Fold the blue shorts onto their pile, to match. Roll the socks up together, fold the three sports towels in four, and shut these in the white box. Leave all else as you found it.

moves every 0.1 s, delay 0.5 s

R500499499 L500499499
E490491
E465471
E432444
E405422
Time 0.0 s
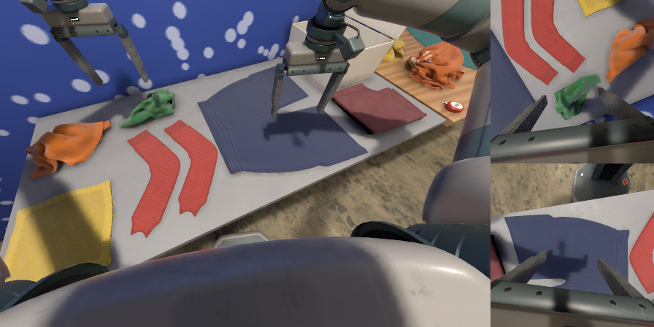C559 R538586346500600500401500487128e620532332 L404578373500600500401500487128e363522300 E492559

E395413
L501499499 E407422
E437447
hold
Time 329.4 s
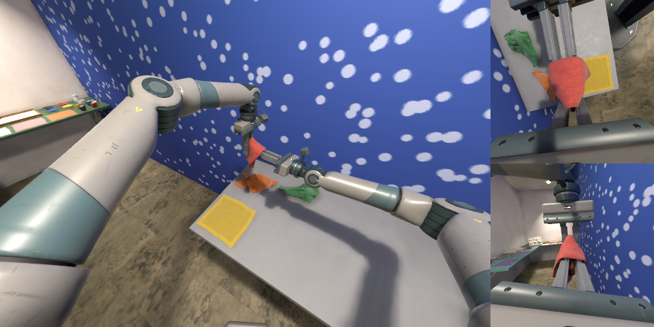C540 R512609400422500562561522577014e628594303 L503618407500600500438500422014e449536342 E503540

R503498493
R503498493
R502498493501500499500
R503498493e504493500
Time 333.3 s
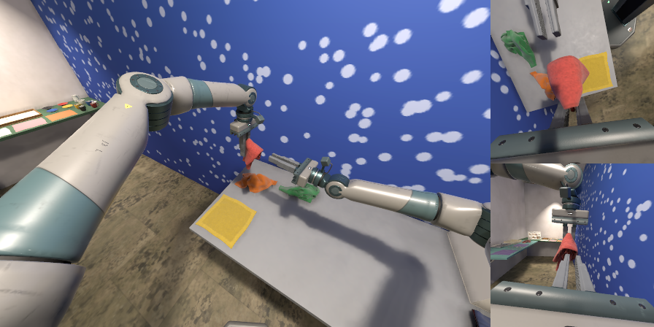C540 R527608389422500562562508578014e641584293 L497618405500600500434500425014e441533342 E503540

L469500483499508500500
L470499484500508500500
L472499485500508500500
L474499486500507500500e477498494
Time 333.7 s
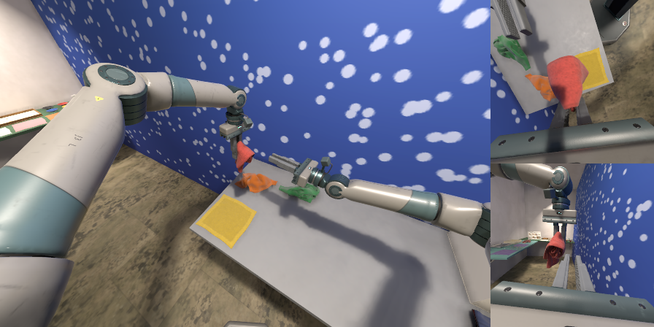C540 R527608389422500562562508578014e642584293 L488618399500600500427500431014e428529340 E503540

L476499487500507500500e481496494
L480499488500506500500e484498495
L484499490499505500500
L490499493
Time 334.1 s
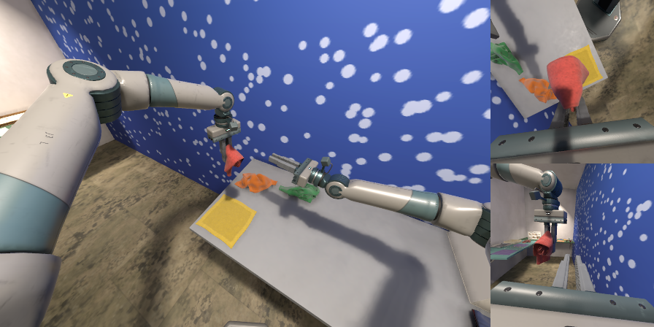C540 R527608389422500562562508578014e642584293 L477618394500600500421500439014e416527338 E503540

L495499497
hold
hold
hold
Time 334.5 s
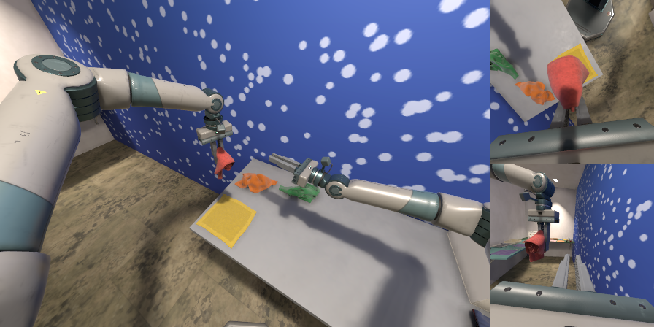C540 R527608389422500562562508578014e642584293 L470618390500600500416500445014e409525335 E503540

L499499498
hold
hold
hold
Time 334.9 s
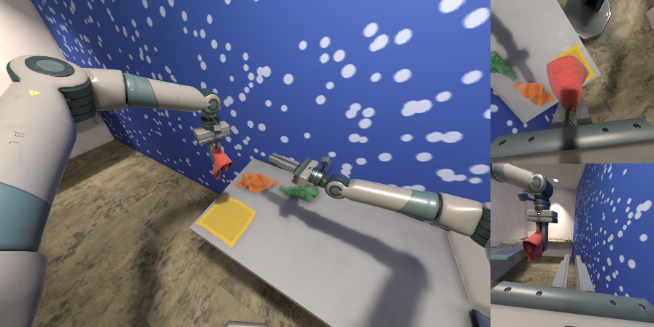C540 R527608389422500562562508578014e642584293 L469618390500600499416500446014e408525335 E503540

hold
R498499498500500499500
R496498498501499496500
R493498497502498494500
R491498496502497491500
R488498494503496488500
R487498493504494485500e497485510
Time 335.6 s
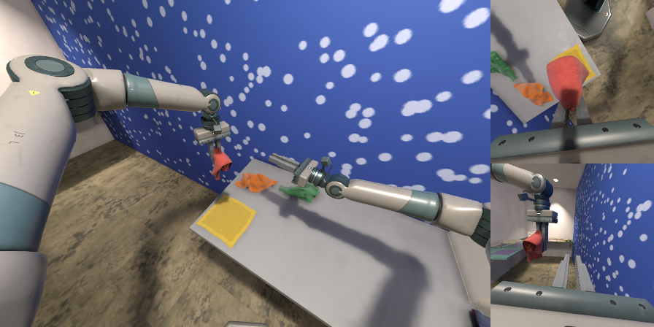C540 R527608389422501562562507578014e642584293 L469618390500600499416500446014e408525335 E503540

R486499490505493482500e496483512
R486499487506491480500e497479511
R485498483507489478500e496481511
R485497480508487476500e495483511
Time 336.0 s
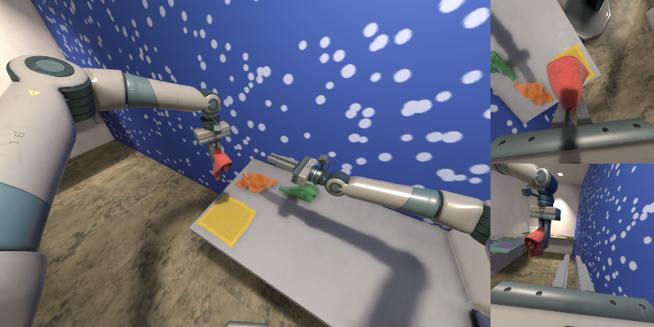C540 R525608388420507560560499580014e642583294 L469618390500600499416500446014e408525335 E503540

R487498477508486474500e495485510
R491498473509484472500e495482510
R495498470510481472500e495480510
R499497467510479471500e496479509
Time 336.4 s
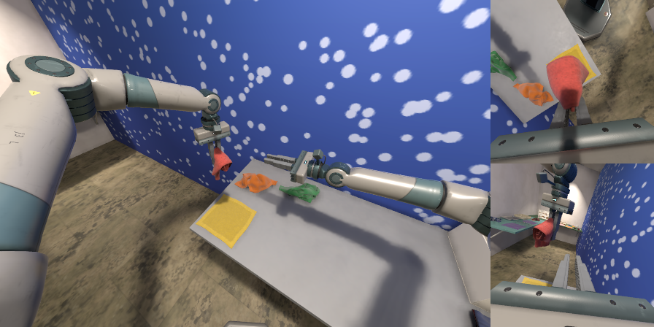C540 R521608385417522552548480585014e641576297 L469618390500600499416500446014e408525335 E503540

R504496465510477471500e495479509
R509495463510475471500e493478510
R515495462509473471500e495478508
R520493461509472471500e494478508
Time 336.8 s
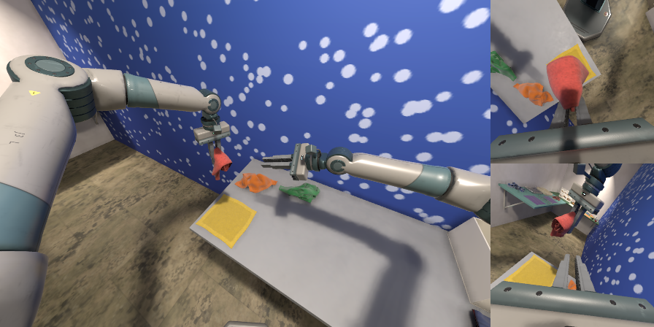C540 R518608375421548538516456588014e640569299 L469618390500600499416500446014e408525335 E503540

R525491461508472472500e495476507
R529490461508471472500e494476506 Le503504502
R532488463506471473500e493477507
R534487465505472474500e495479505
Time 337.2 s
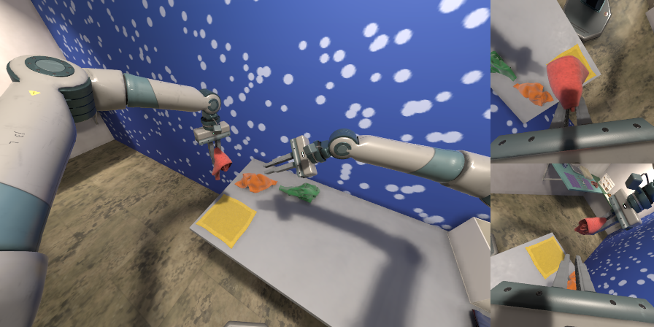C540 R521607364431568524477447582014e639561302 L469618390500600499416500446014e408525335 E503540

R535485469504473476500e495478504
R536484471503475478500e495481503
R535483474502477479500e495482503
R533483477501479481500e495485503
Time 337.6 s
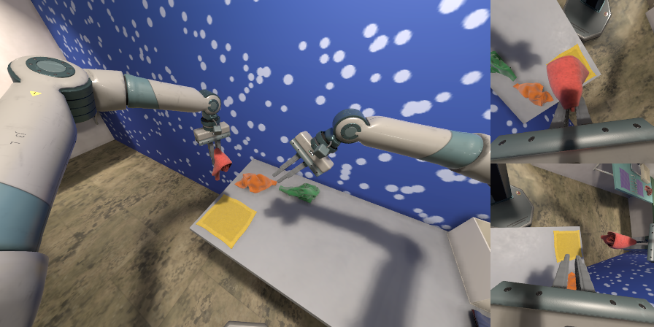C540 R531604350452587511434455560014e638553303 L469618390500600499416500446014e408526335 E503540

R530484480500481483500e495486503
R526484483500484486500e496489502
R522486486499487488500
R517489489499490490500
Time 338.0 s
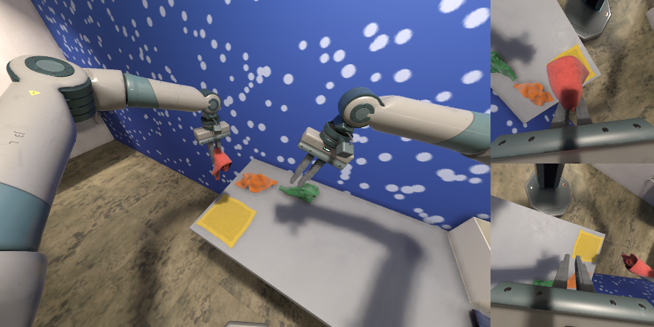C540 R545597339478598504407478530014e637545303 L469618390500600499416500446014e408525335 E503540

R512492492499493493500
R507495495500496496500
R503497497500498498500
hold
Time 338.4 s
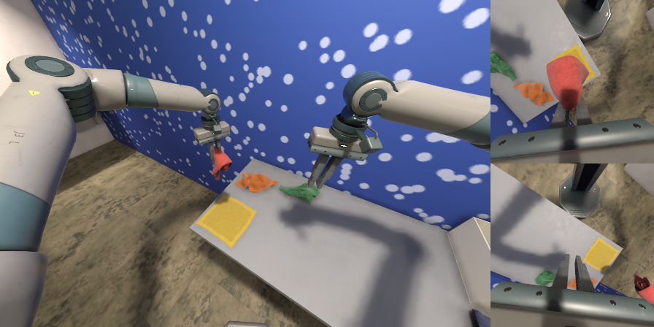C540 R555592333495600501401495511014e637540303 L469618390500600499416500446014e408525335 E503540

hold
hold
hold
hold
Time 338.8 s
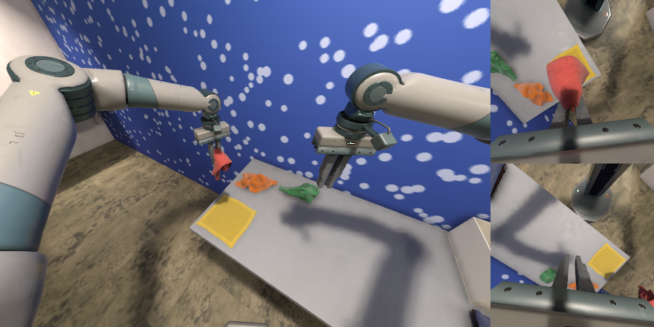C540 R558591332499600500400499506014e636538303 L469618390500600499416500446014e408525335 E503540

R500500499
hold
hold
hold
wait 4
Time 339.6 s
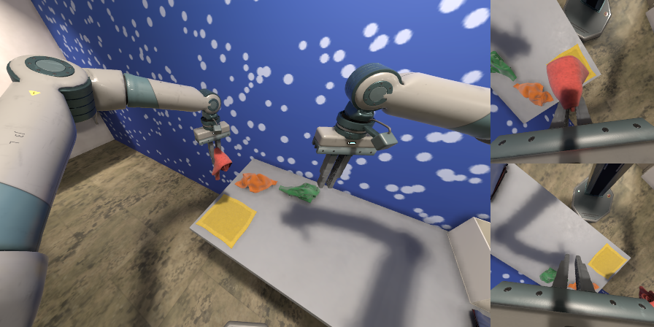C540 R558591332500600500400500506014e636538303 L469618390500600499416500446014e408525335 E503540

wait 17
B500499499
B502495494
B504489485
B506481476
B508474467
B510467458
B512460449
B514454443
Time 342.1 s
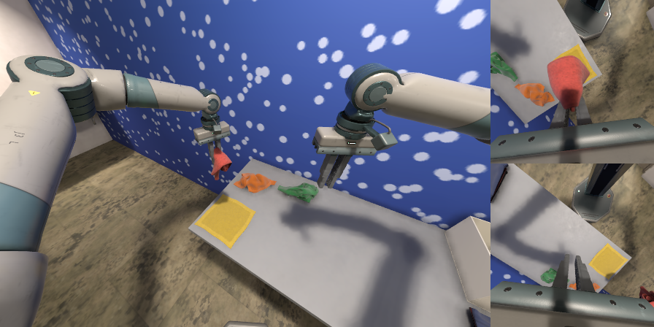C540 R558590332500600500400500506014e638538304 L469618390501600499416500446014e410526335 E503540

B515450437
B515446431
B515442425
B516439422
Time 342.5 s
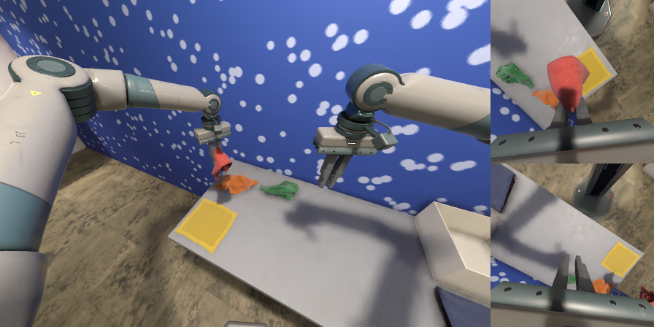C540 R558591332500600500400500506014e633539305 L470618390500600499416500446014e404525332 E503540

B517437420
B517436418
B517436418
B517437419
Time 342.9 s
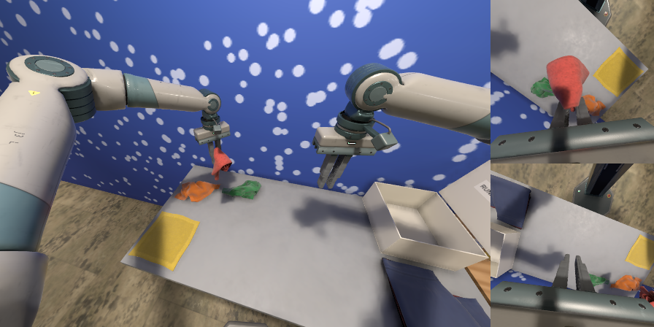C541 R558591332500600500400500506014e631538306 L469618389501600499416500446014e402525330 E503540

B517438421
B516440423
B515444428
B515448433
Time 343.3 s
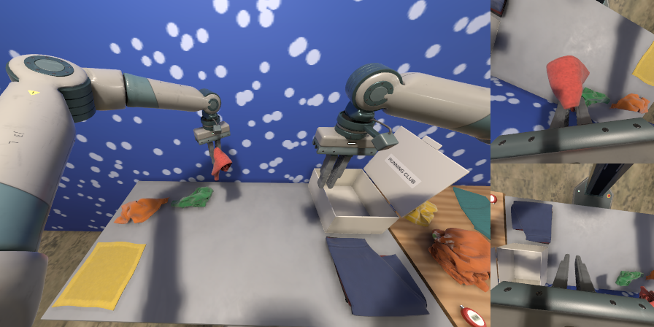C541 R558591332500600500400500506014e636538302 L469618389500600499416499446014e408525334 E503540

B514453439
B512458446
B510464454
B509471462
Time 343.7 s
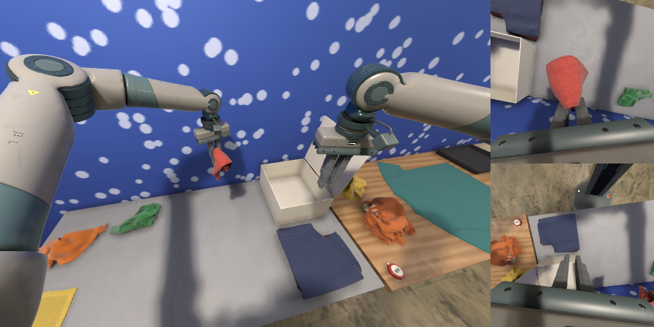C541 R558591332499600500400499506014e636538302 L469618389500600499416499446014e407525334 E503540

B508478470
B505485479
B503492489
hold
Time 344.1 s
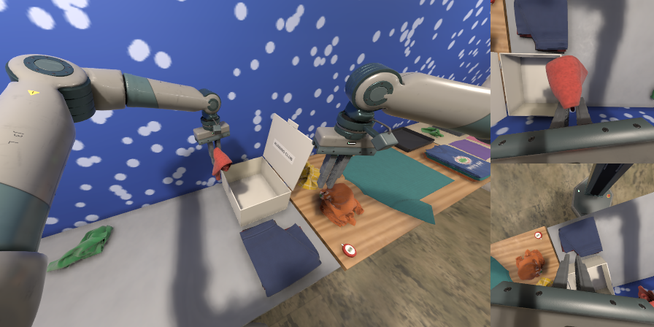C540 R557591332499600500400499506014e632538304 L468618389500600499416499446014e403525333 E503540

hold
hold
hold
hold
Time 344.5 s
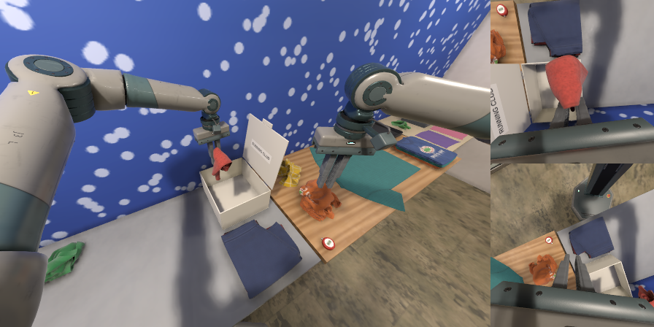C540 R557591332499600500400499506014e634538303 L468618390500600499416499446013e406525334 E503540

L501499499
hold
hold
hold
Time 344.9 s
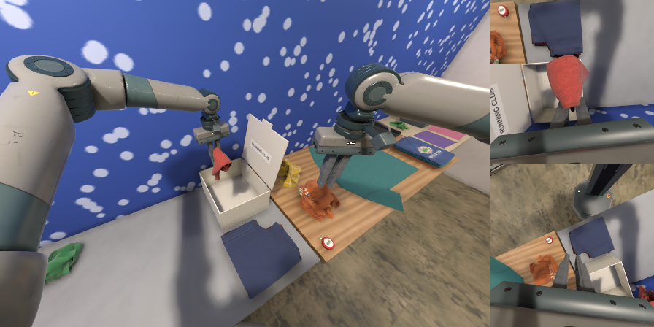C540 R558591332500600500400500506014e637538303 L469618390500600499416500446013e409525335 E503540

hold
hold
hold
hold
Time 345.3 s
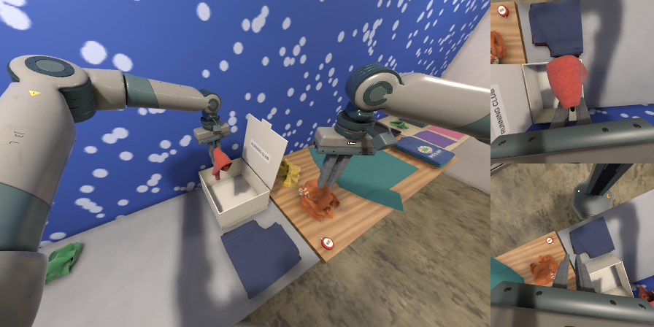C540 R558591332500600500400500506014e636538303 L469618390500600499416500446013e408525335 E503540

hold
hold
hold
hold
hold
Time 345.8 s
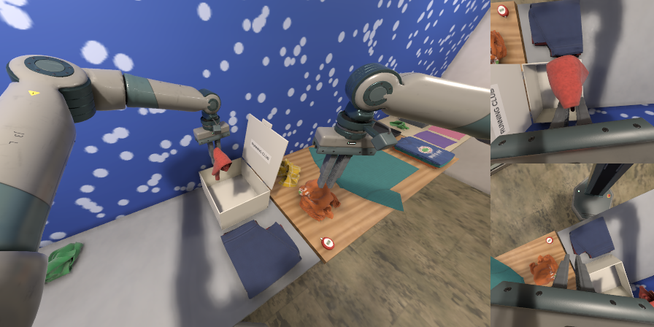C540 R558591332500600500400500506014e636538303 L469618390500600499416500446013e408525335 E503540

hold
R499501499 L500501499
R499506499e499509502 L500506499e503510502
R499514498e499516502 L500514498e503518502
R499522498e499523501 L499521498e502525502
R499527499e499527501 L499527499e502529502
R499529499e500529501 L499529499e502531502
R500527499e499529501 L499528499e503530502
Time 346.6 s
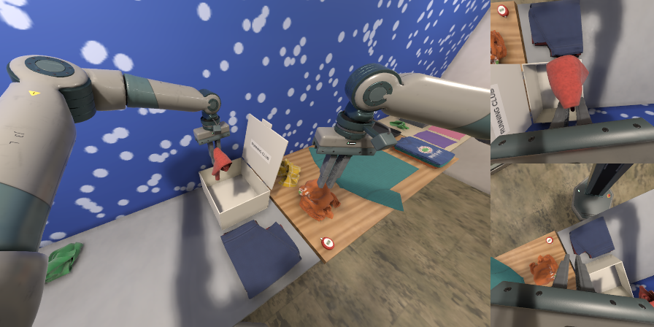C540 R558591332500600500400500506014e636539304 L469618390500600499416500446013e408526335 E503540

R500526499e499529501 L500526499e502529502
R500523499e499526501 L500523498e502527502
R499522498e499524501 L500521498e502525501
R499523498e499525501 L499522499e502527501
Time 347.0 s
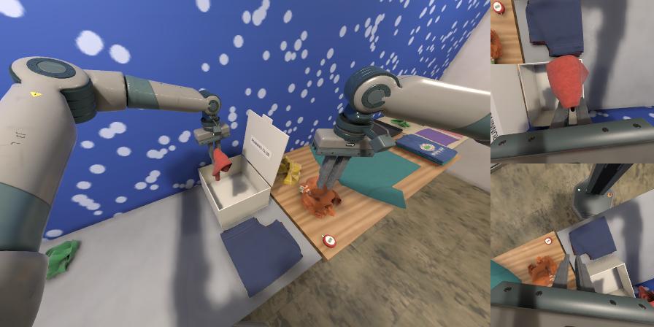C540 R558592332500600500400500506014e636539304 L469619390500600499416500446013e408526335 E503540

R499524498e499526501 L499523499e502528501
R499524499e499527501 L499524499e502529502
R499524500e499526502 L499524499e502527502
R499521499e499524502 L500522499e502525502
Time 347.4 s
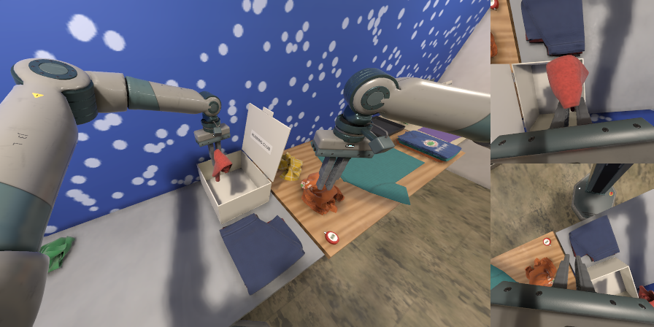C540 R558593332500600500400500506014e636540304 L469620390500600499416500446013e408527335 E503540

R500519499e499521501 L500519499e503522501
R500518498e499522501 L500519498e503523501
R500517498e499522501 L499517498e502523500
R499512499e498518501 L499512498e502519500
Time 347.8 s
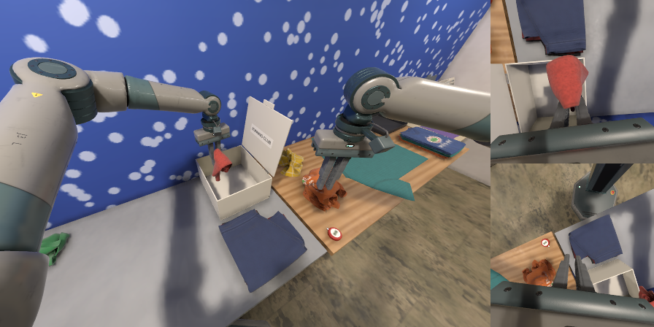C540 R558593332500600500400500506014e636539304 L469620390500600499416500446013e408527335 E503540

R499506499 L499505499
hold
hold
hold
